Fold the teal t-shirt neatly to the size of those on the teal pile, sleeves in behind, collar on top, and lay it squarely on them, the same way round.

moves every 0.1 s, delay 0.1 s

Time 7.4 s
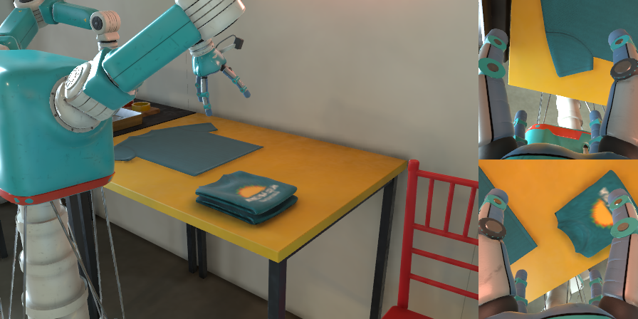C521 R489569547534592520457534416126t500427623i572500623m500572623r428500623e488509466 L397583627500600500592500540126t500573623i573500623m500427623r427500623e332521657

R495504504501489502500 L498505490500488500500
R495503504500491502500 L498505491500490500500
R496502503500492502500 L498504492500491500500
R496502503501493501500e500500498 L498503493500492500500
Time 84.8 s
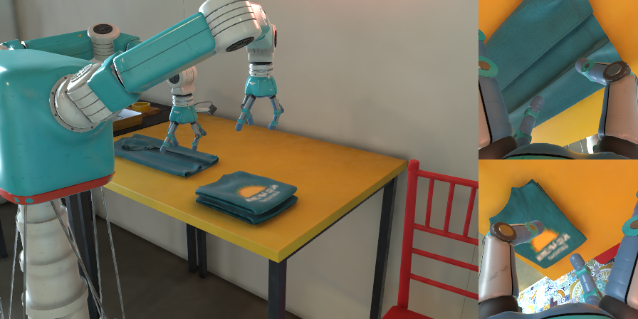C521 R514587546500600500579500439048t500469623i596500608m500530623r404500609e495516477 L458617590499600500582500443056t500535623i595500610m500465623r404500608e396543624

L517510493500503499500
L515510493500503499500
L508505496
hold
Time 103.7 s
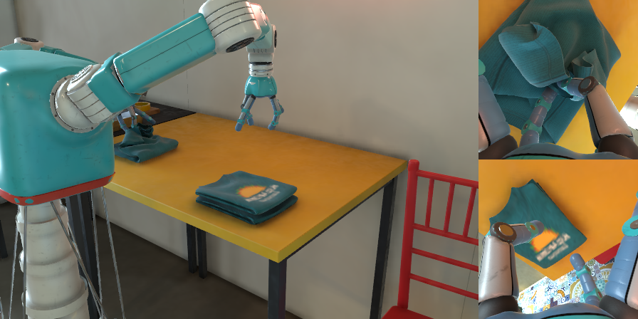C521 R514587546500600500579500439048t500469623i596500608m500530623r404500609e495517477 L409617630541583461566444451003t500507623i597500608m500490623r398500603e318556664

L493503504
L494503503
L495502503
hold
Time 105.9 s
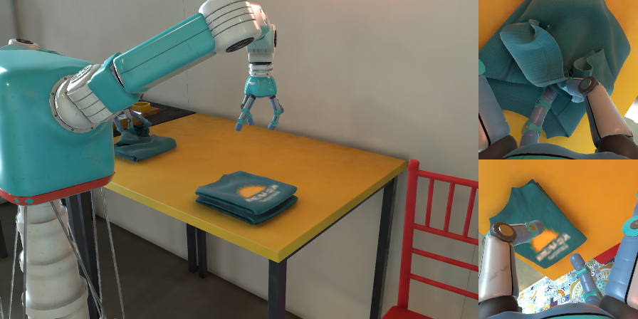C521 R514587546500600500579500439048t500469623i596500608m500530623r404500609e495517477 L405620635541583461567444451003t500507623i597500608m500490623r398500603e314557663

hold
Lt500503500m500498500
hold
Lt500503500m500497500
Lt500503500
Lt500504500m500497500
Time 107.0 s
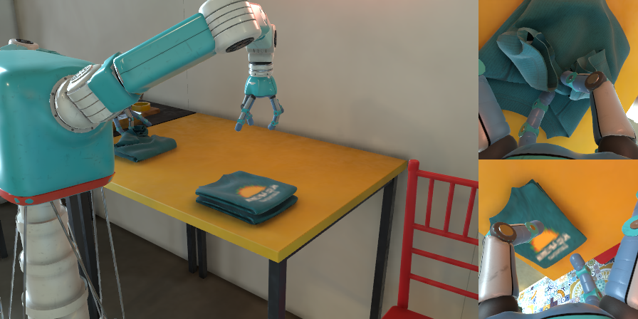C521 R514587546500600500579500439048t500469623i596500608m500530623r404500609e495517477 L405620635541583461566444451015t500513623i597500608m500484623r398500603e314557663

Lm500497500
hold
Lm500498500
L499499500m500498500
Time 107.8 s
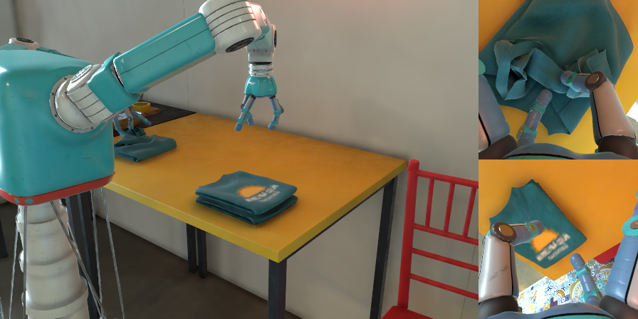C521 R514587546500600500579500439048t500469623i596500608m500530623r404500609e495517477 L404620636538585463568447449020t500513623i597500608m500480623r398500603e314556663

L495497502504500505500m500498500
L496497501504500504500m500497500
L497497501503500503500
L498498501502500502500m500497500
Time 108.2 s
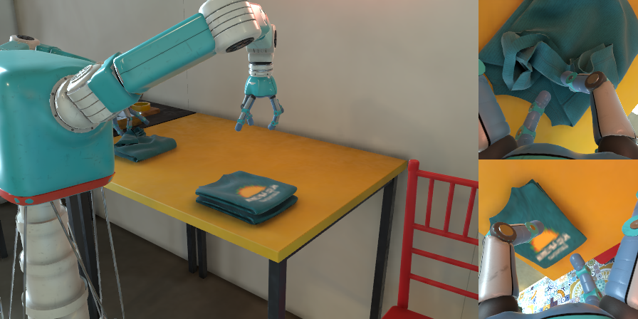C521 R514587546500600500579500439048t500469623i596500608m500530623r404500609e495517477 L403619637532589469571455446023t500514623i597500608m500477623r398500603e315553664

Lm500497500
Lm500497500
Lm500496500
Lm500496500
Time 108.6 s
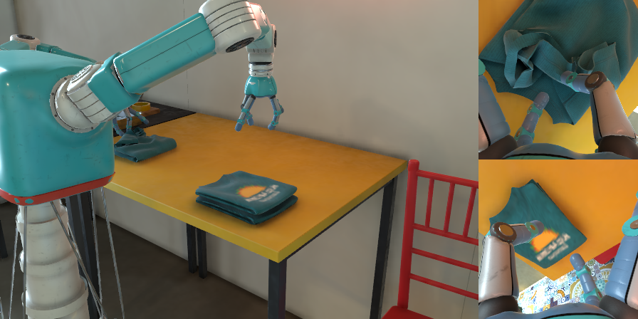C521 R514587546500600500579500439048t500469623i596500608m500530623r404500609e495517477 L402619637532590470572457445026t500514623i597500608m500474623r398500603e316553664

L499495500501500501500m500496500e503495500
L499489500502500503500m500496500e504489501
L499484500503500504500m500496500
L499484500503500504500m500496500
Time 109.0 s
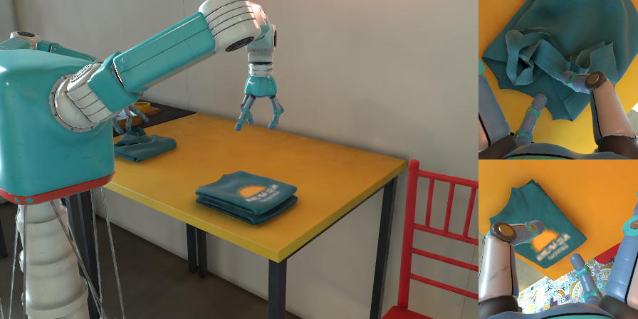C521 R514587546500600500579500439048t500469623i596500608m500530623r404500609e495517477 L402616637528592472573461444031t500514623i597500608m500469623r398500603e317550664

L499483500503500503500m500495500
L499484500503500503500
L499484500504500504500
L499484499504500504500
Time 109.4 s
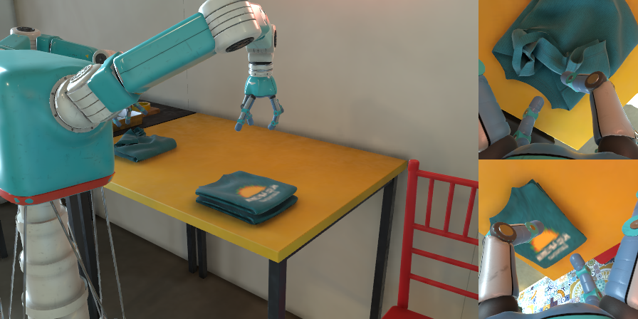C521 R514587546500600500579500439048t500469623i596500608m500530623r404500609e495516477 L402610638524594477575467442036t500514623i597500608m500464623r398500603e319546664

L499487499503500503500
L499493500
hold
hold
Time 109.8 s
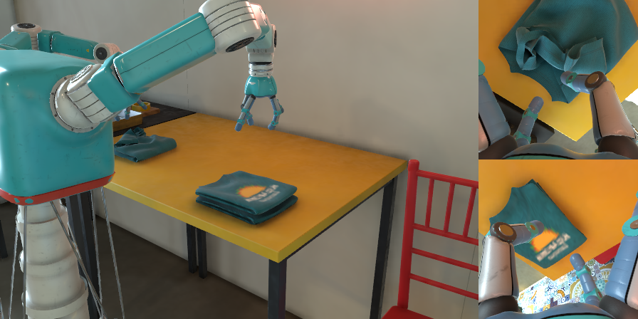C521 R514587546500600500579500439048t500469623i596500608m500530623r404500609e495516477 L401607638521596480576471442036t500514623i597500608m500464623r398500603e320544663

L499499499
L500499497501499502500t500520500i499500501m500503500r506500506
L502498492503498506500t500527500m500494500
L504497489505497509500t500530500m500486500
L505497488505496509500t500528499m500479500
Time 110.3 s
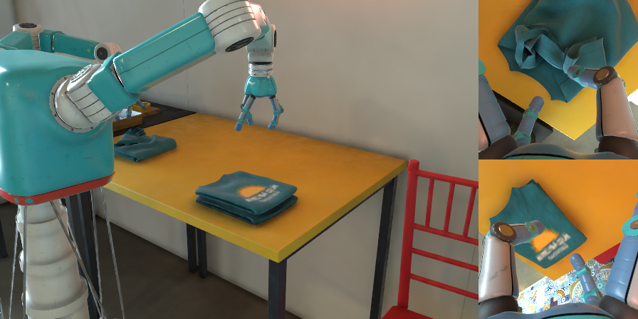C521 R513587546500600500579500439048t500469623i596500608m500530623r404500609e495516477 L402607637518597482578475442051t500529624i596500608m500464623r402500607e322544664

L505498488505496509500
L505498488505496509500
L505497487506496509500
L504497487506497510500
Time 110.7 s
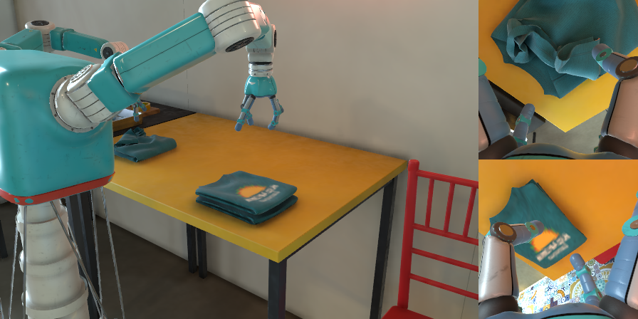C521 R514587546500600500579500439048t500469623i596500608m500530623r404500609e495516477 L404606631504600492584492446099t500556623i596500608m500444623r404500608e337541663

L504498488505497510500
L505498488505496509500
L505498488505496509500
L504498488505496509500
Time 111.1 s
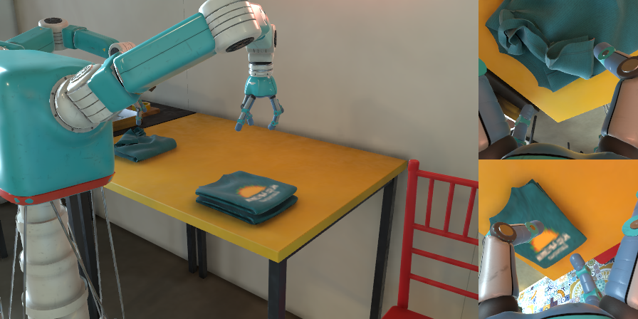C521 R514587546500600500579500439048t500469623i596500608m500530623r404500609e495516477 L405606627490600500586509450100t500557623i596500608m500444623r404500608e349539660

L504498487505496509500
L504498487505496509500
L504498488505497510500
L504498488505497510500
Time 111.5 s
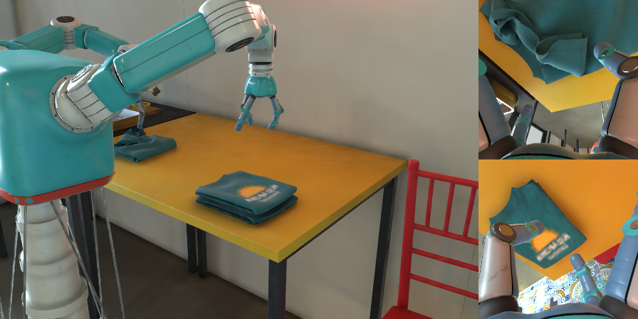C521 R514587546500600500579500439048t500469623i596500608m500530623r404500609e495516477 L406606622478597506587522456100t500557623i596500608m500444623r404500608e358538657

L505498488506496509500
L504498488506496509500
L504498488505497509500
L504498488505497509500
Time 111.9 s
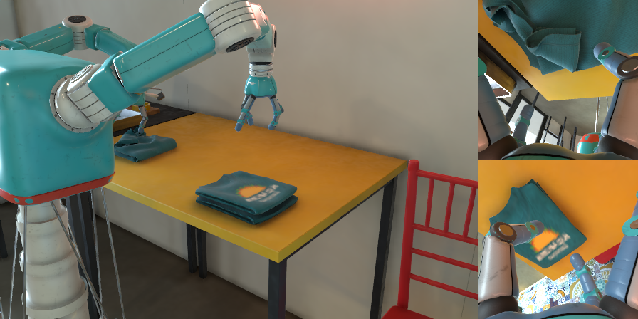C521 R514587546500600500579500439048t500469623i596500608m500530623r404500609e495516477 L408605617463592514584540464100t500557623i596500608m500444623r404500608e371538649

L503502491504497507500e519499487
L502507495e511503493
L501512499e504508499
L500514501e502510501
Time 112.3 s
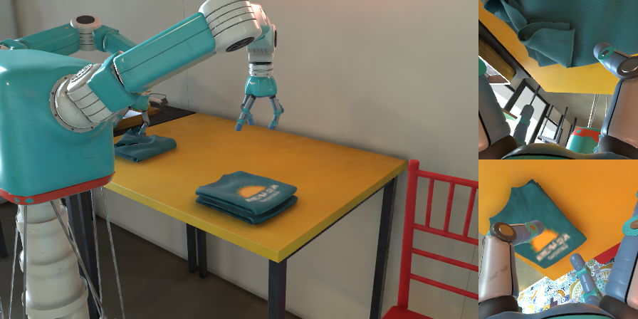C521 R514587546500600500579500439048t500469623i596500608m500530623r404500609e495516477 L409607614455588517582548469100t500557623i596500608m500444623r404500608e377539646

L500510501500500500500
hold
L499500499
hold
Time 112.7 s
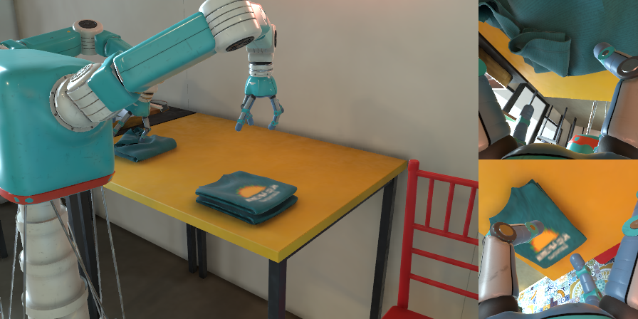C521 R514587546500600500579500439048t500469623i596500608m500530623r404500609e495516477 L409611615455588517582548469100t500557623i596500608m500444623r404500608e377541646

hold
L498502501
L496506502
L495508502
L496507502
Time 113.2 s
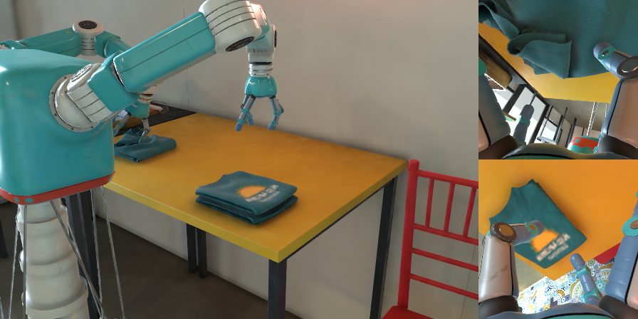C521 R514587546500600500579500439048t500469623i596500608m500530623r404500609e495516477 L408613615455588517582548469100t500557623i596500608m500444623r404500608e376542647

L495507503
L495507503
L493504503
L491500504
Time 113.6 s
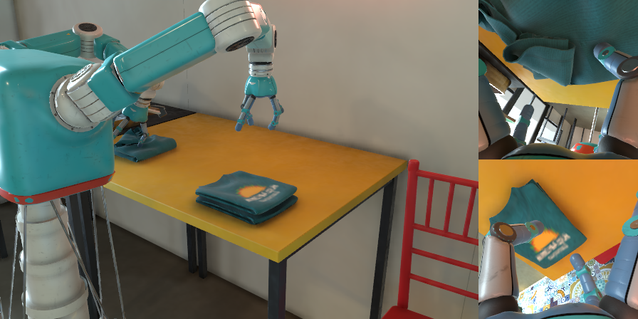C521 R514587546500600500579500439048t500469623i596500608m500530623r404500609e495516477 L406617617455588517582548468100t500557623i596500608m500444623r404500608e375544648

L489499504
L489499504
L490499504
L490499504
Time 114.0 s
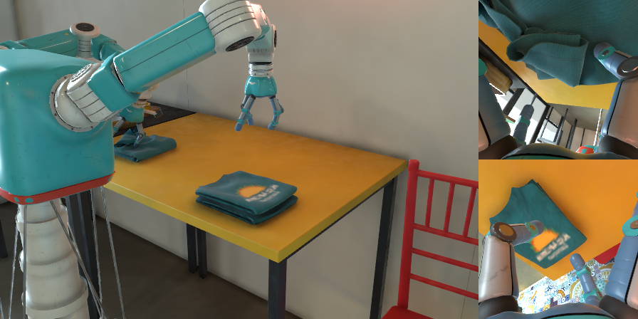C521 R514587546500600500579500439048t500469623i596500608m500530623r404500609e495516477 L403617619455588517582548469100t500557623i596500608m500444623r404500608e372544650

L489499504
L489499504
L490498504
L490498504
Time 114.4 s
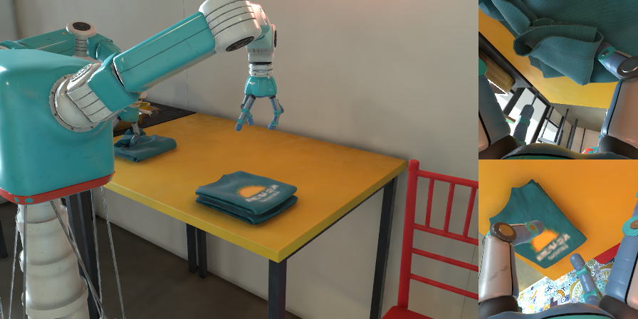C521 R514587546500600500579500439048t500469623i596500608m500530623r404500609e495516477 L398617621455588517582548469100t500557623i596500608m500444623r404500608e368543653

L489499505
L489499505
L490499504
L490499503
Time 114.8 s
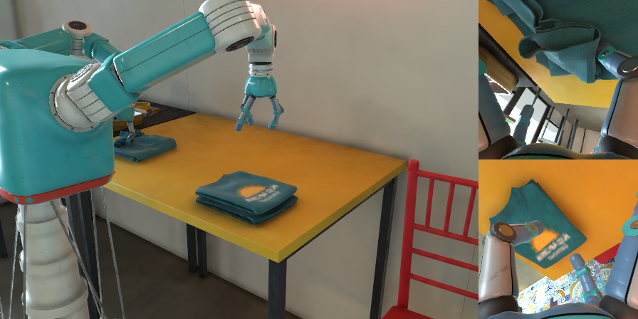C521 R514587546500600500579500439048t500469623i596500608m500530623r404500609e495516477 L394617623455588517582548469100t500557623i596500608m500444623r404500608e363542655

L494499502
hold
hold
hold
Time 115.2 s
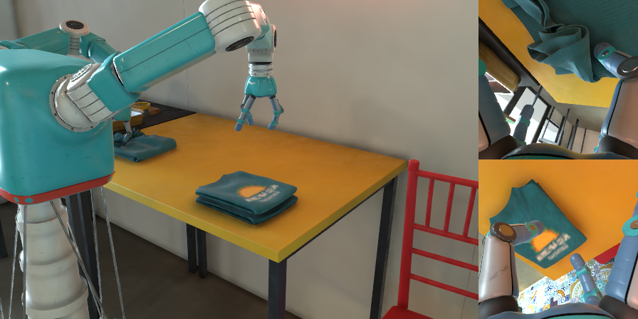C521 R514587546500600500579500439048t500469623i596500608m500530623r404500609e495516477 L392617624455588517582548469100t500557623i596500608m500444623r404500608e362542656

hold
hold
hold
hold
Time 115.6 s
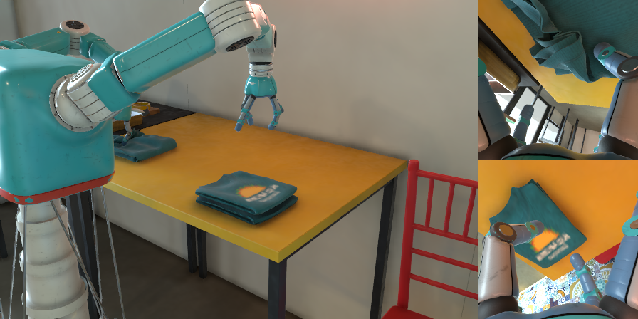C521 R514587546500600500579500439048t500469623i596500608m500530623r404500609e495516477 L392617624455588517582548469100t500557623i596500608m500444623r404500608e362542656

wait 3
L494499501
L489499503
L487499504
L488499503
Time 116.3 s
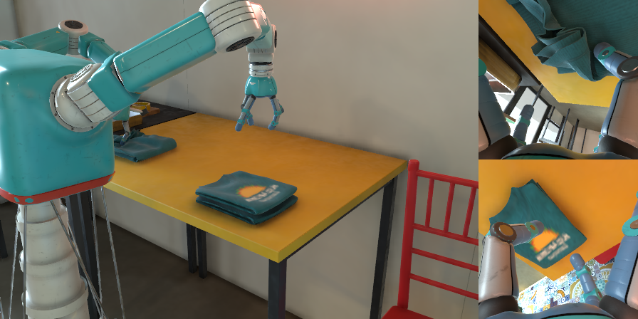C521 R514587546500600500579500439048t500469623i596500608m500530623r404500609e495516477 L389617625455588517582548469100t500557623i596500608m500444623r404500608e359542657

L489500503
L488500503
L488499504
L488499504
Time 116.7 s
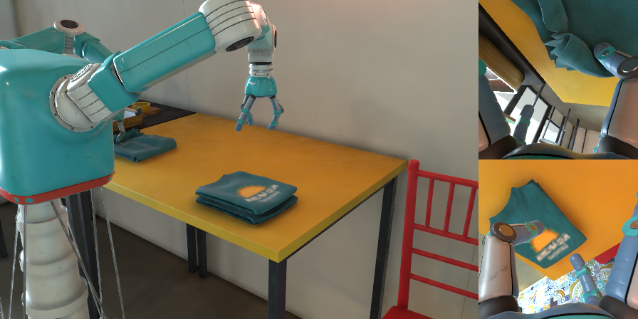C521 R514587546500600500579500439048t500469623i596500608m500530623r404500609e495516477 L385617627455588517582548468100t500557623i596500608m500444623r404500608e356542658

L488499504
L489500505
L489500505
L489499505e491495501
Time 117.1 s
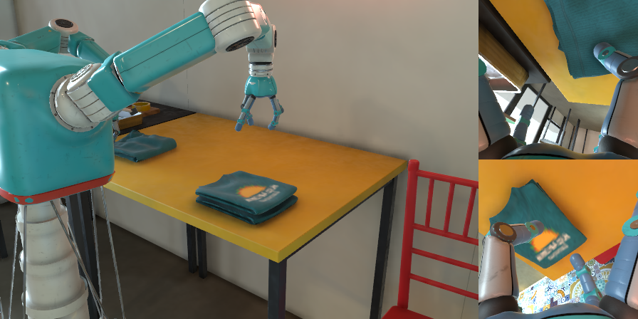C521 R514587546500600500579500439048t500469623i596500608m500530623r404500609e495516477 L380617629455588517582548468100t500557623i596500608m500444623r404500608e351541660

L489499505e491496501
L490499506
L490500506
L490499505
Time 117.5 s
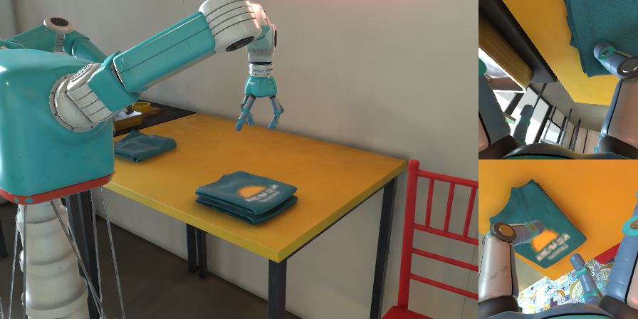C521 R514587546500600500579500439048t500469623i596500608m500530623r404500609e495516477 L376618632455588517582548469100t500557623i596500608m500444623r404500608e345540661

L492495504
L495490504
L497488504
L497488503
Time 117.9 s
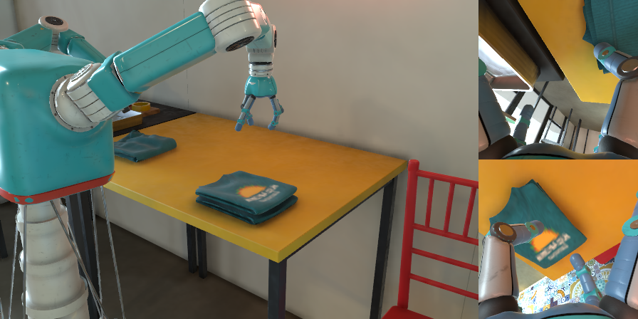C521 R514587546500600500579500439048t500469623i596500608m500530623r404500609e495516477 L373616634455588517582548468100t500557623i596500608m500444623r404500608e341538662

L496488503
L496488503
L498492502
hold
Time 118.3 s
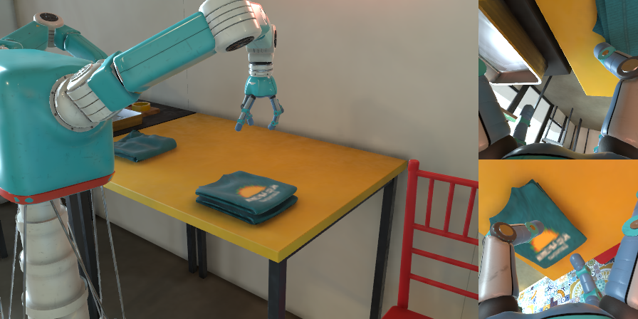C521 R514587546500600500579500439048t500469623i596500608m500530623r404500609e495516477 L372611636455588517582548469100t500557623i596500608m500444623r404500608e338536662

hold
hold
L508492500500503500500
L517486502500506500500
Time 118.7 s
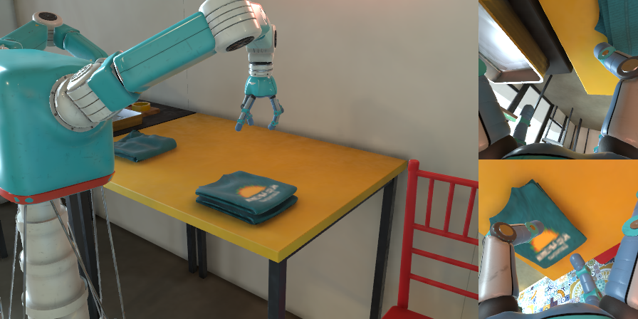C521 R514587546500600500579500439048t500469623i596500608m500530623r404500609e495516477 L372611636455588517582548468100t500557623i596500608m500444623r404500608e338536662

L521483502501507500500
L521483502501506500500
L521482502500506500500
L522484502500507500500
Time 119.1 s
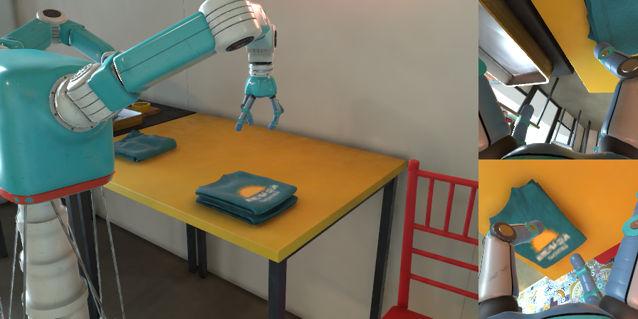C521 R514587546500600500579500439048t500469623i596500608m500530623r404500609e495516477 L381604637457588521578548461100t500557623i596500608m500444623r404500608e346532659

L524490503500508500500
L526496503500508500500
L527498503500508500500
L528498503500508500500
